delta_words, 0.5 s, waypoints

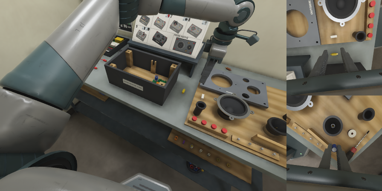R 559 397 171, 0 100 0, 100 0 4, 16. L 272 388 436, -1 100 0, -42 -1 -91, 42. Base. Camera 1329, 0 77 64, 100 0 0

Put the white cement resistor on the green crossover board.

R left 76 up 59 away 53 ccw 24 close 16 L right 30 down 40 near 18 tipaway 0 B500500500
